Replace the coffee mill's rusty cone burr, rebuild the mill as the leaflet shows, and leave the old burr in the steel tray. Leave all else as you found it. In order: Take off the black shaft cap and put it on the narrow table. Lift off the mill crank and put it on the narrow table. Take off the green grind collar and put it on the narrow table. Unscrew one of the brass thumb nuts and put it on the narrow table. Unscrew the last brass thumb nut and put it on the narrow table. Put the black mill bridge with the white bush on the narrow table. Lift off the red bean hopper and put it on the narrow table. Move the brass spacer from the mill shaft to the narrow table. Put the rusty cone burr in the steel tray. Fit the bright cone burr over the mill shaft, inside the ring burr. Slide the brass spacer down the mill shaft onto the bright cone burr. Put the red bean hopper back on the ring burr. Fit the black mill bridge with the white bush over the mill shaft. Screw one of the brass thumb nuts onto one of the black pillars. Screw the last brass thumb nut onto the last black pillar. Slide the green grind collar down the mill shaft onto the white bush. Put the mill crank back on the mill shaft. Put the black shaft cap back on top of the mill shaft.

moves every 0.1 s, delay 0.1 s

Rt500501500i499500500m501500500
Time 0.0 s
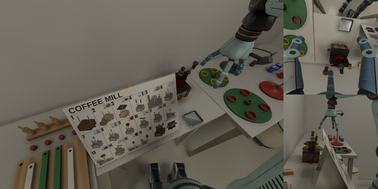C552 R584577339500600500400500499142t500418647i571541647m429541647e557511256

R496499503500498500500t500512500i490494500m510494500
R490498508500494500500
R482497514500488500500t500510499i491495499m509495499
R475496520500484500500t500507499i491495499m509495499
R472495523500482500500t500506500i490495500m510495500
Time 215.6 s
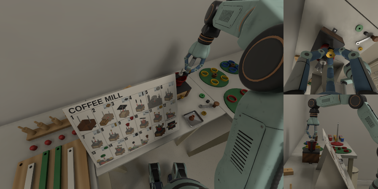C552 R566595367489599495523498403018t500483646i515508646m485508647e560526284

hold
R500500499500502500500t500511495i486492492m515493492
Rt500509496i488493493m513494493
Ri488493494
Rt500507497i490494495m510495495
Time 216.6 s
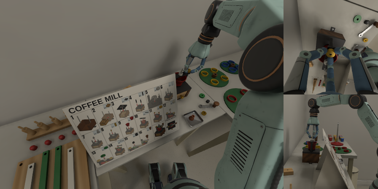C552 R566595367488599495535499406026t500479646i518510646m482510647e560526285

R500499500506449503500t500499500
R500500500507445503500i501500501m498502500
R501500500507444503500i501500501
R500500500507443503500
R500500500507444503500t500499500m500500499
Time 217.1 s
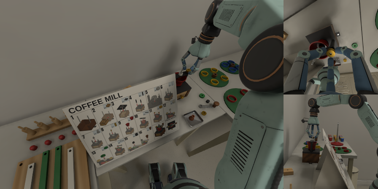C552 R566595367489599495598510484029t500478646i520511647m480512647e560526284

R500500500506444503500
R500500500506444503500
R500500500507443503500
R500500500507444503500
R500500500506444503500
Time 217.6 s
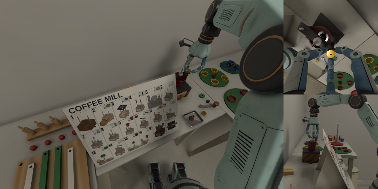C552 R566594367489599495561511578029t500477646i520511647m480511646e559526284

R500500500506443503500
R500500500507443503500
R500500500507444503500
R500500500506444503500
R500500500506444503500
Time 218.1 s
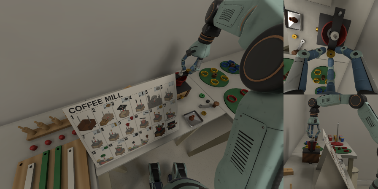C552 R566595367488599495460500591029t500477646i520511647m480511646e560526284

R500500500506444503500
R500500500507444503500
R500500500507443503500
R500500500507444503500
R500500500506444503500
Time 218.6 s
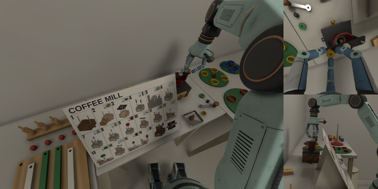C552 R566595367488599495401489508029t500477646i520511647m480511646e560526284

R500500500506444503500
R500500500507444503500
R500500500507444503500
R500501500507443503500
R500503500507448503500
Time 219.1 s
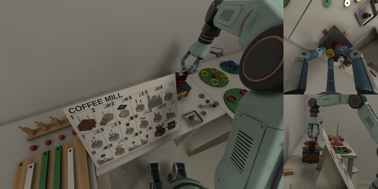C552 R566595367488599495438489423029t500477646i520511647m480511646e560526285

R500502500504468502500
R500500500501488500500
hold
hold
R500500500500502500500t500504500i495498500m504498500
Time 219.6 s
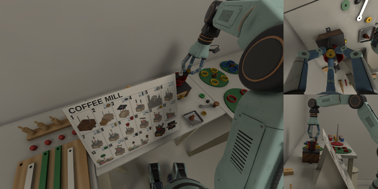C552 R566595367489599495463491408029t500477646i520511647m480511646e560526285

hold
R500500500500502500500t500504500i495497500
R500500500500502500500t500505500i499499499m504498500
R500500500499505500500t500499500m504498500
R500500500499512500500t500503498i494497497m503498498
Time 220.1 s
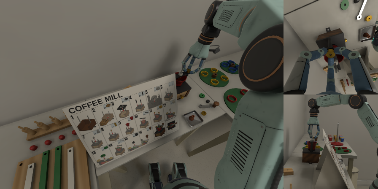C552 R566595367488599495456490411022t500481647i517509647m485510647e560526285

R500500500497528498500t500507496i488493495m508495495
R500500500495544497500t500510496i486493494m510493494
R500500500494551497500i487493494m511492494
R500500500494553498500t500510495i485492492m512491493
R500500500493554498500t500511495i484491491m513490492
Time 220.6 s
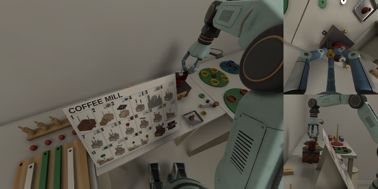C552 R566595367488599496407488466018t500482646i515508647m486510646e560526284

R500500500493555497500t500512495i483491491m513489492
R500500500493555497500
R501499500494554497500
R501500500494553497500
R500500500493554497500
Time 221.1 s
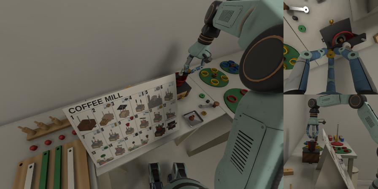C552 R566595367489599496430495571018t500482646i515508647m486509645e560526284

R501500499493555498500
R501500499494554498500
R500499499494553497500
R500499499493554497500t500512494i483491490m511489493
R500500499493554498500
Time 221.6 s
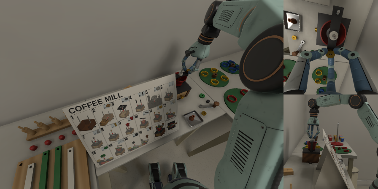C552 R566595367489599495525507597018t500482646i515508647m486509645e559526284

R500500499493554498500
R500499498493554497500
R500499498493554497500
R499499498494554498500
R499499498494554498500m510489494
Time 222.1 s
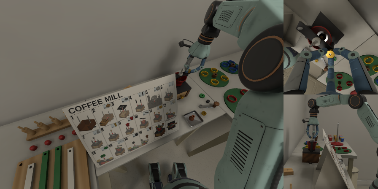C552 R566595367489599495592512538018t500482647i514508646m486509645e559526284

R499499499493554497500
R499499499493554497500
R499499499494554498500
R498499499494553498500t500514493i486491492m512489493
R498499499494553497500
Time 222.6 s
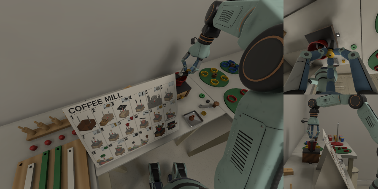C552 R566595367489599495574505433018t500482646i513508646m485508646e559526285

R498499499493554497500
R498499500494554498500
R498499500494550498500
R498499500496532499500i486490492m513489491
hold
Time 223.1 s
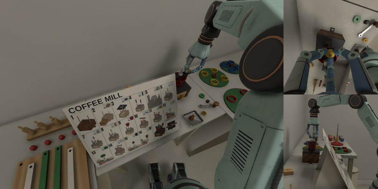C552 R566595367489599495505495400018t500482646i513509646m485508646e559526285

hold
R499499500500500500500
hold
hold
R499499500500498500500t500508496i492493495m508492495
R499499500501495501500t500503499i497498499m503497499
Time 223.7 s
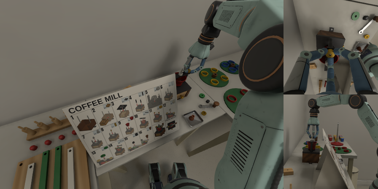C552 R566595367489599495505495400019t500482646i514509646m485508646e559526285

R499498500502485501500t500499500i501501500m499501500
R499497500503472502500t500497500i502501500m497502500
R499498500505458503500i502501499
R500499500506449503500
R500500500507445503500
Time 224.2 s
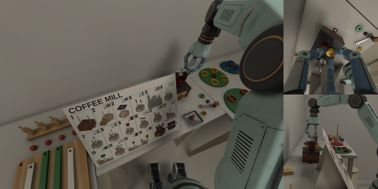C552 R566594367488599495569504427025t500479646i517511646m482510647e560526284

R500500500507444503500
R500500500506444503500
R500500500506444503500i500499500
R500500501507445503500
R500500500507444503500
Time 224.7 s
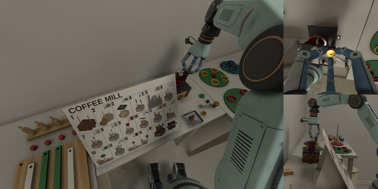C552 R566595367488599495598512514026t500479646i517511646m481510647e560526284

R500500500507444503500
R500500500507444503500
R501500500506444503500i501501500
R500500500506444503500i502501500m499501500
R500500500507444503500
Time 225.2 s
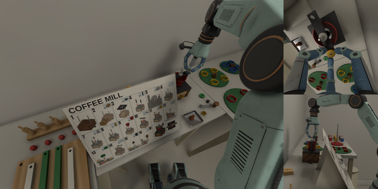C552 R566595367488599495524508597027t500479646i518511646m481511647e560526284

R500500500507444503500t500499500
R500500500506444503500
R500500500506444503500
R500500500507444503500
R500500500507444503500
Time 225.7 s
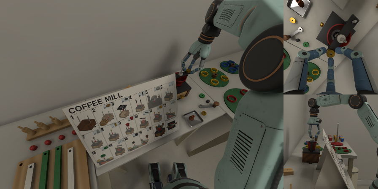C552 R566595367488599495427494568029t500478646i519511646m481511647e560526284

R500500500507445503500
R500500500507444503500
R500501500507444502500
R500503500506448502500
R500502500503467502500
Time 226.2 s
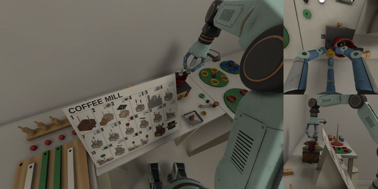C552 R566595367489599495403488481029t500478646i519511646m481511647e560526284

R500501500
hold
hold
Rt500504500i497498500m504498500
R500500500500501500500
R500500500500502500500t500504500i497498500m504498500
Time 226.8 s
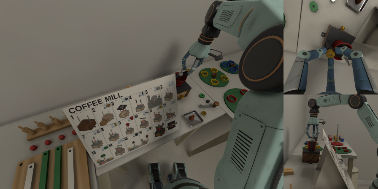C552 R566595367488599495405487472023t500481647i517510646m483510647e560526285

R500500500500503500500t500499500i497498500m505497500
R500500500500505499500t500499500i497498501m500499500
R500500500499511499500t500501500i499500500m502499499
R500500500496528498500t500507498i494496497m508495496
R500500500495544498500t500511496i489494493m513492493
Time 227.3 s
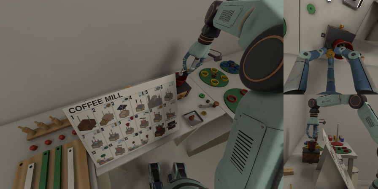C552 R566595367489599495401488495021t500481646i516509647m485510647e560526285

R500500500494551497500t500508497i490495495m510492494
R500500500494553497500t500508496i489496494m511491494
R501500500494554497500t500509496i487495494m512490493
R501499500494554498500t500511495i485494492m513490492
R501499500493554498500t500512494i484493491m515488491
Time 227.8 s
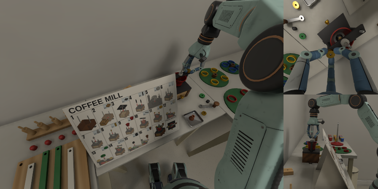C552 R566595367489599496442497581019t500482646i516508646m486510646e560526284

R501500499493553497500
R500499499494553497500m514488492
R500499499494553497500m513488492
R500499499493553498500
R500499499493553498500
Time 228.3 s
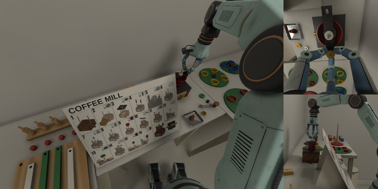C552 R566595367489599495537509592018t500482646i515507646m487510646e560526284

R500499499494554497500
R500499498494553497500i484495492
R500499499494553498500
R500499499493553498500
R499499499493554498500t500513494m512487492
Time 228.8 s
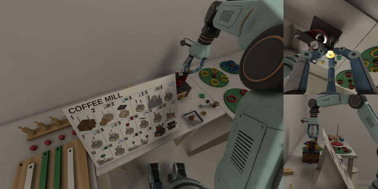C552 R566595367489599495598512516018t500482646i515507645m487510646e560526285

R499499499494553497500t500512494i486496494m510487493
R499499499494554497500t500513494i485495493m511486492
R499499500494553498500i485496493
R499499500493553498500i484496493m510484492
R499499500493551497500
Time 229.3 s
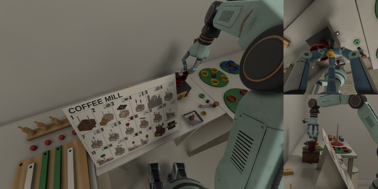C552 R566595367488599495566504425018t500482646i515507645m489512646e559526285

R500499500495539498500
R500500500502483501500i484497493m509482491
Ri483499493m507480492
R500500500501490501500
R499500500i486496494m511483491
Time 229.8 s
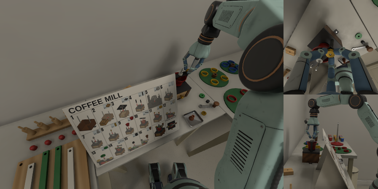C552 R566595367489599495564503423018t500482646i513509645m486510647e559526285

hold
Rt500508497i493497497m507492496
R499501500t500501500i499500500m501499500
Rt500498500i501501500m498501500
Rt500496500i503502500m496501500
R500497499500499500500t500491500i507504500m490504500
R501487497501495500500i509505500m490503499
R505482490502486500500t500496500i506503501m494502500
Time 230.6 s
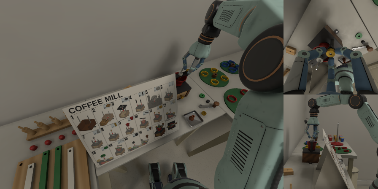C552 R566593366488599495566504425034t500474647i520513646m479514647e560525284

R510484480504472500500m498500500
R514493473505461500500
R517503469505454500500
R517511468505452499500
R517517467505451499500
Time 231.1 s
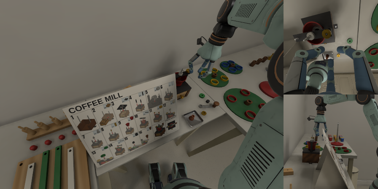C552 R574592352492600497599507488038t500473647i523514647m476514647e559517270

R517522467504450499500
R517525467503451499500
R517529468503451498500
R517533467503451498500
R516536469502454498500
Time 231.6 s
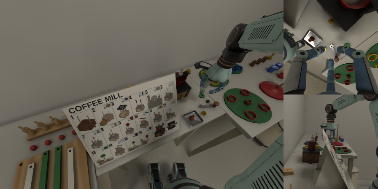C552 R584609332497600499562502578038t500473647i523514647m476514647e558512259

R514540472501457498500
R511540477501464498500
R509538482501474499500
R505531489500484499500
R502521495500492499500
